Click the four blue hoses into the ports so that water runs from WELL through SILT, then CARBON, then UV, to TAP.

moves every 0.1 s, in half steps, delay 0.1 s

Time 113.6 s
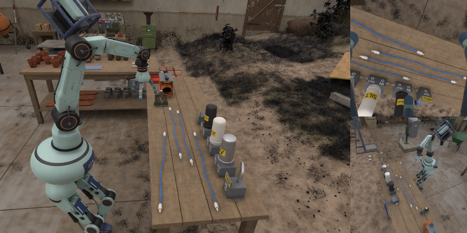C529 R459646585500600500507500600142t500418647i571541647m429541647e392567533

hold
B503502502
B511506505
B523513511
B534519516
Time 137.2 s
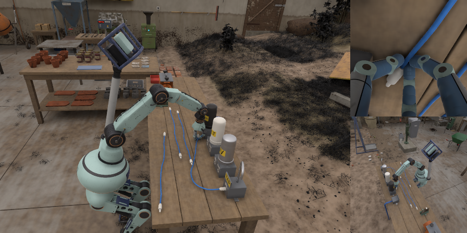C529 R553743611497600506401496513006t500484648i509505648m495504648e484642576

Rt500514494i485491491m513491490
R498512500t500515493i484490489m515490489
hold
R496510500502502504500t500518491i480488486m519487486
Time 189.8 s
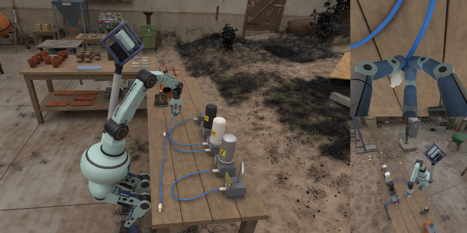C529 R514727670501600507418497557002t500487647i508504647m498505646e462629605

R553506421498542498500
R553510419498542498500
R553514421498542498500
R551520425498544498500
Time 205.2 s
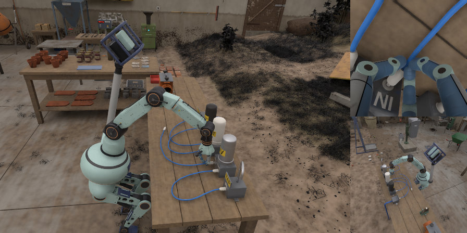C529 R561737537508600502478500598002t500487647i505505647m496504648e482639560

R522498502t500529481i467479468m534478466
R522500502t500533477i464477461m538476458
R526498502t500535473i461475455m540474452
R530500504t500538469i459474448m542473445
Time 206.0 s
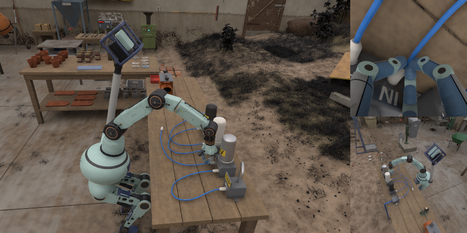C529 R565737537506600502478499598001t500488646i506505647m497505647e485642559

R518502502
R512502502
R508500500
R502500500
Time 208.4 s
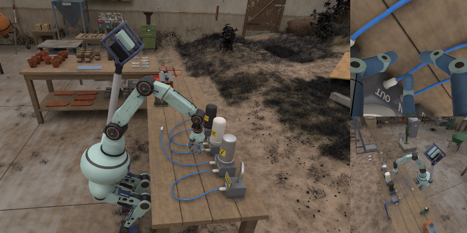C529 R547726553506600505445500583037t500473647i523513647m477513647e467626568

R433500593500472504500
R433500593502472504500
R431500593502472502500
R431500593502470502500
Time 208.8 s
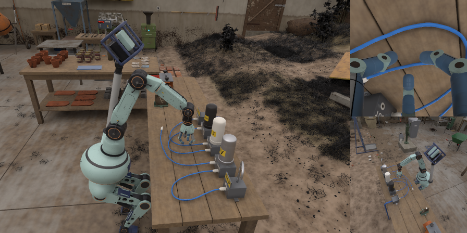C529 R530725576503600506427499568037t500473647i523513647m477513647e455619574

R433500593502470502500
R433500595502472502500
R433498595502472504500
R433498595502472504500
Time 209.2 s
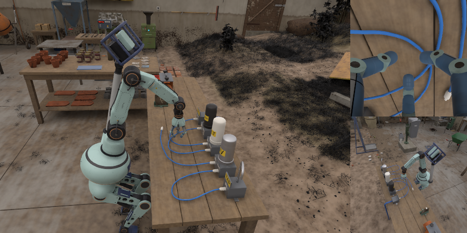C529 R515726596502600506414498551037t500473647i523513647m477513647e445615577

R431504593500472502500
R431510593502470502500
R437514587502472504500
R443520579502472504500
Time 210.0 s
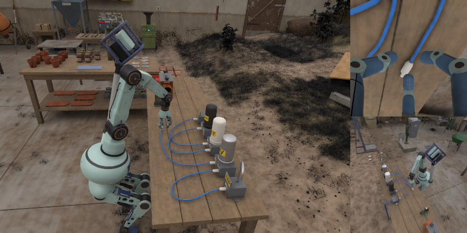C529 R490731629496600506401496510037t500473647i523513647m477513647e442614580

R490506514502480502500
R496502506
R500500502500498500500
hold
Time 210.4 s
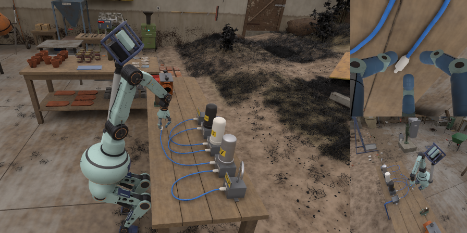C529 R488732632495600506400495498037t500473647i523513647m477513647e444615581

hold
R496512502
R490524502500502500500
R488528504
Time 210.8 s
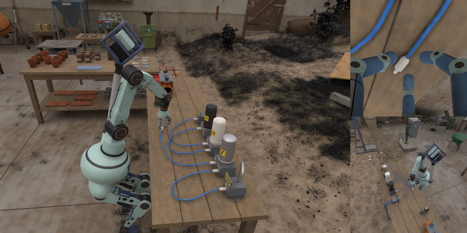C529 R488733632495600506400495498037t500473647i523513647m477513647e444615582

R490528502500502500500
R492528502500502500500
R496528502500504500500t500505500i496497500m504498500
R496526500
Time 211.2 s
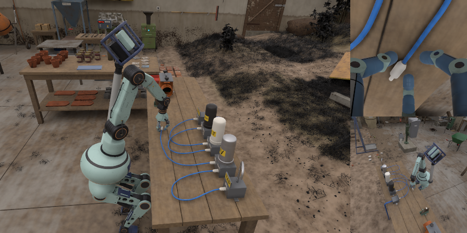C529 R486740633495600506400495500037t500474647i523513647m477513647e447616584

R498520500t500505500i495497500m504498500
R500510500t500505500i495498500m505498500
Rt500505500i495498500m504497500
R500504500t500505500i495497500m504497500
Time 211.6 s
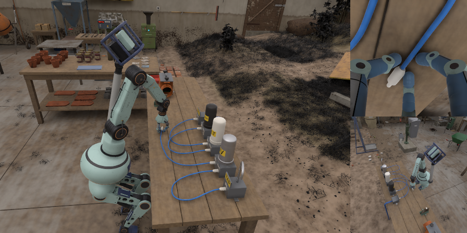C529 R485744633495600506400495501024t500480647i517510647m482511647e449617586

Rt500505500i495497500m505497500
Rt500505500i495497500m505497500
R498504500500502502500t500505500i495497500m505497500
R498506500t500505500i495497500m505496500
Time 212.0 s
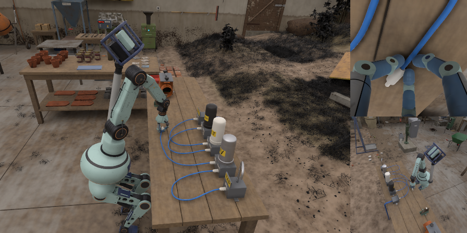C529 R486744633495600506400495501014t500485647i513507647m487508647e449617586

Rt500506499i494496499m506496499
Rt500505499i493496499m506495499
Rt500502499i493495499m506495499
Ri495496499m506495499
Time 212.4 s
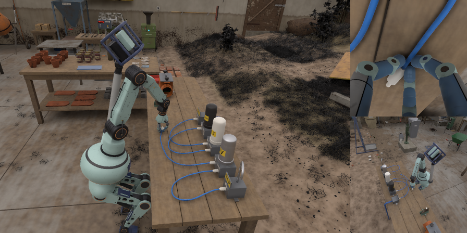C529 R486743633495600506400495502008t500486648i510506648m492507648e449617586

R498510500i497498498m506494499
Rt500504498i495498497m505495498
Rt500508497i490495495m507494495
Rt500512495i485491492m511492491
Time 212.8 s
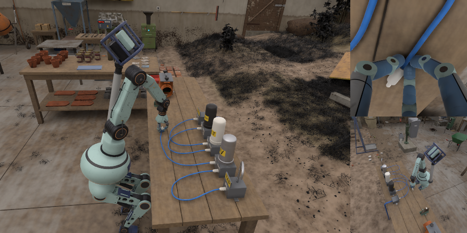C529 R485743633495600506400495502006t500485648i509506648m495505648e449617586

Rt500515493i482489489m515490488
hold
Rm514489490
R498506500t500518491i479487485m519486485
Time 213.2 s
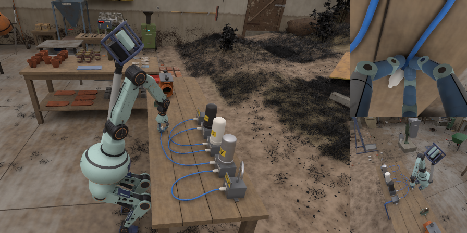C529 R486744633496600506400495502003t500486647i507505647m496505647e449617586

R498498500500508502500t500529481i466480468m532479468
R498488498500520500500t500540468i457474446m541473446
R500468496500532498500t500539469i457475448m540474448
R506450494500542498500t500534475i461477458m536476458
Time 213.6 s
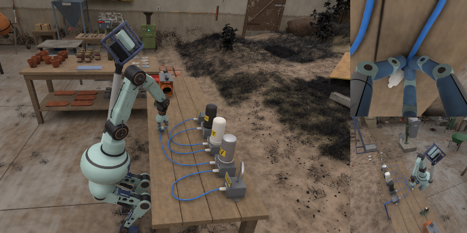C529 R485742633496600506401496512001t500487647i507504647m497505647e448617585

R524438492500546500500t500529481i466480468m531479468
R546438488500546500500t500523486i471483476m526482476
R572454481498546498500t500522488i474485479m524484479
R592476477498544498500t500524486i471483476m526482476
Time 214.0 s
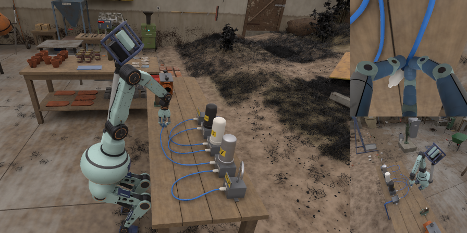C529 R492729630499600507410496544002t500487647i507504647m497505647e442614580

R604494477498546498500t500528482i467481470m530480470
R606504477498546498500t500524486i471483476m526482476
R606506477498546498500t500528482i467481470m530480470
R604508477498546496500t500531479i464479464m533478464
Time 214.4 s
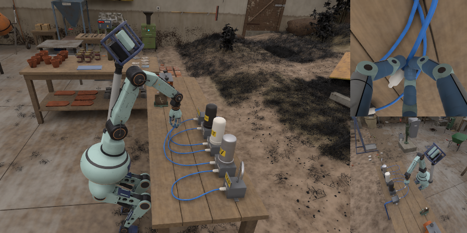C529 R515727625502600506431497572002t500487647i507504647m497505647e450617583

R596516475498546496500t500534475i461477457m536476458
R584522475498546496500t500537471i458476451m539475451
R564528477498546496500t500540467i456474444m541473444
R546530482500544496500t500538469i457475448m540474448
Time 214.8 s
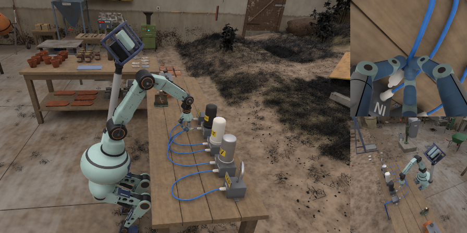C529 R535731620505600503460499592001t500487647i507504647m497505647e462624587

R528524486500536496500t500535474i460476455m537476455
R514518492498528498500t500531479i464479464m533478464
R506508496498516498500t500525484i469482473m528481473
Rt500521488i474485479m523484480
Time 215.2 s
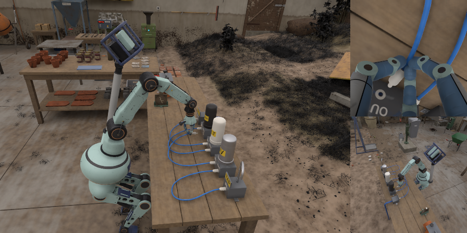C529 R540736617507600501484500599001t500487647i507504647m497505647e468627588

hold
hold
hold
R510500502
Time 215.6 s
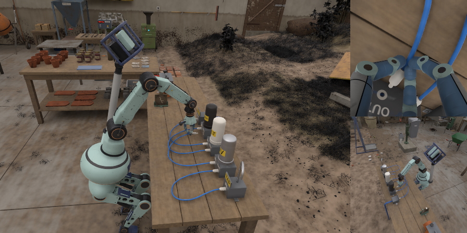C529 R540736617508600501485500599002t500487647i507504647m497505647e468627588

R522498502500502502500
R528496502
R526496502
R524498502500502500500
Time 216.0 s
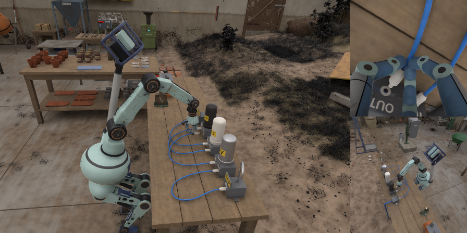C529 R545735617507600501486500599002t500487647i507504647m497505647e470629588

R522502502
R518504502
R514508504
R510506504
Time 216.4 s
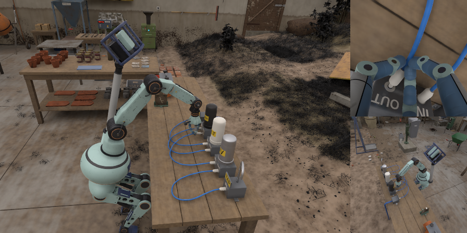C529 R549736618507600501486500599002t500487647i507504647m497505647e474632589

R508506504
R506506504
R508506504
R510502502
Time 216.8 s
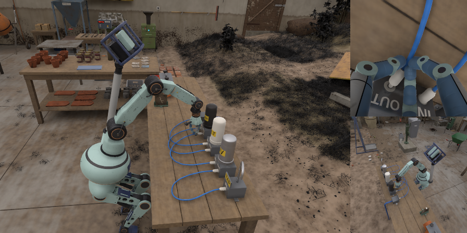C529 R551737619507600501486500599002t500487647i507504647m497505647e475634590

R514498500
R518496500t500526484i469482473m528481473
R522498502t500530481i465480467m532478468
R524500504t500533477i462478461m535477461
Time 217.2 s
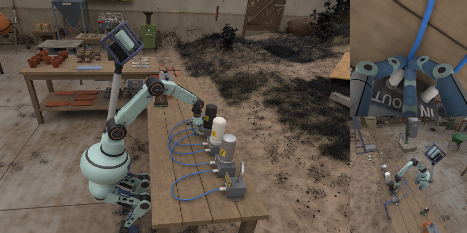C529 R553737619506600501486500599002t500487647i507504647m497505647e477635591

R524498504t500536473i459476454m537475454
R530498504t500539469i457475447m539474448
R534498504t500540467i456474444m540473445
R528500502
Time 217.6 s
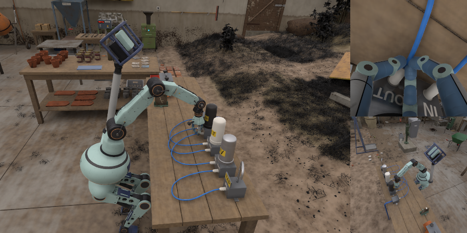C529 R555737619505600500486500599001t500487646i507504647m498505646e479637591

hold
hold
R518500502m539473446
R512500500
R508500500
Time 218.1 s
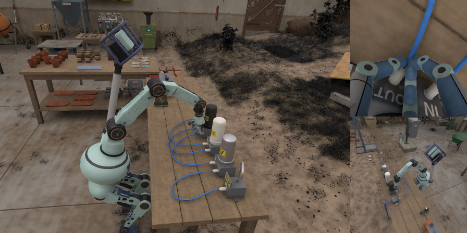C529 R555737619505600500486500599001t500487646i507504647m499505646e479638591

R502500500
R498500498
R496500498t500539468i456475445m539474447
Rt500530478i464479462m531479464
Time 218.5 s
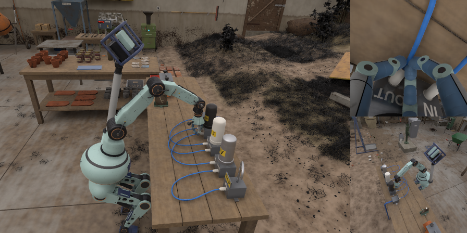C529 R554737619507600501486500599001t500487646i507504647m498505646e478636591

R498498500t500511493i487492488m508492490
Rt500495500i507504499m487504500
Rt500493500i511506500m484505501
Rt500493501i512506501m483505502
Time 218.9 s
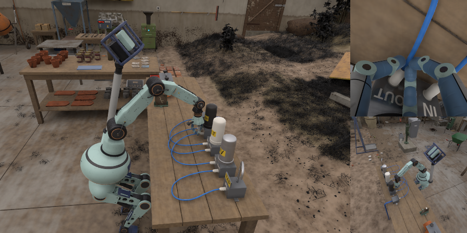C529 R554737619507600501486500599005t500486646i507505646m496506644e477636591

Rt500496500i509504501m486504502
R502500500t500499500i502501500m490503501
R502500500t500494500i505503500m486505501
R498492498500500502500m485505501
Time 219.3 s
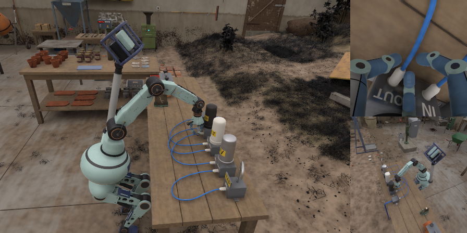C529 R554736619507600501486500599025t500480646i518511646m483511645e477635590

R492480496m485505501
R480466490500502502500m488503501
R468454484500502504500m493502501
R458444470m504499500
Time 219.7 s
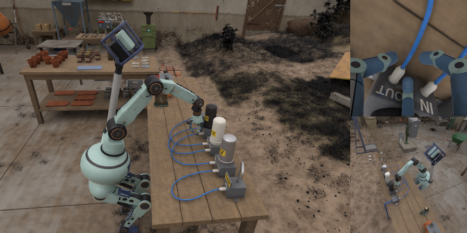C529 R552734618507600501486500599040t500474647i522513646m471515646e474632589

R452438456m509498500
R443436437m509497500
R439438417498502504500
R437442405
